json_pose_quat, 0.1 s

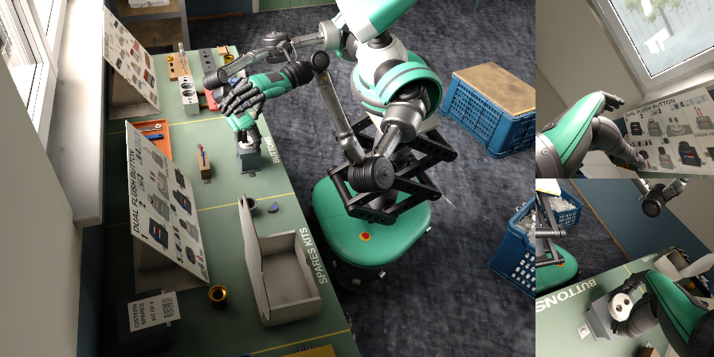R 560 74 102, -7 -3 -100, -50 87 1, 61, tips 15 9 124, 24 85 126, 6 84 125, -10 41 63, -22 39 58. L 618 294 383, 61 8 -79, -74 -31 -60, 96, tips 15 12 123, 21 -106 124, 4 -106 125, -13 -107 122, -28 -104 102. Base. Camera 776 1194 1047, -18 -69 -70, -97 24 0
{"right": {"position": [0.560, 0.074, 0.102], "rotation": [0.038, 0.258, -0.965, 0.004], "gripper": 0.061, "thumb": [0.015, 0.009, 0.124], "index": [0.024, 0.085, 0.126], "middle": [0.006, 0.084, 0.125], "ring": [-0.010, 0.041, 0.063], "little": [-0.022, 0.039, 0.058]}, "left": {"position": [0.618, 0.294, 0.383], "rotation": [0.218, -0.775, 0.544, -0.239], "gripper": 0.096, "thumb": [0.015, 0.012, 0.123], "index": [0.021, -0.106, 0.124], "middle": [0.004, -0.106, 0.125], "ring": [-0.013, -0.107, 0.122], "little": [-0.028, -0.104, 0.102]}, "base": [0.000, 0.000, 0.000]}

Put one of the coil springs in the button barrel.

{"right": {"position": [0.560, 0.070, 0.122], "rotation": [0.029, 0.248, -0.968, 0.001], "gripper": 0.060, "index": [0.023, 0.085, 0.125], "middle": [0.006, 0.085, 0.125], "ring": [-0.010, 0.041, 0.064], "little": [-0.021, 0.039, 0.059]}}
